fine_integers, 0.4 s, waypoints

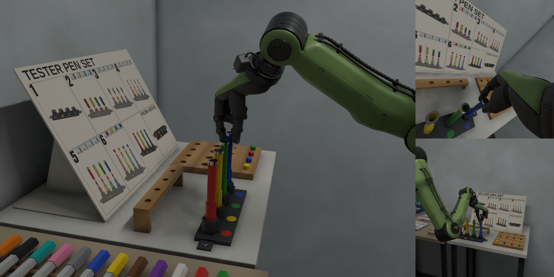R 460 -312 983, 3 -1 -100, 80 -61 3, 0, tips 6 39 125, 24 56 126, 6 44 71, -10 41 64. Camera 269 366 1208, 31 -90 -31, -94 -34 3
46026,-31205,98338,27968,13857,295,0,608,3903,12493,2398,5573,12578,612,4407,7149,-979,4070,6420

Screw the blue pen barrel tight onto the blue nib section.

46019,-31224,98315,27980,13873,297,45,1588,4387,12240,1839,5122,12271,612,4398,7104,-976,4069,6341
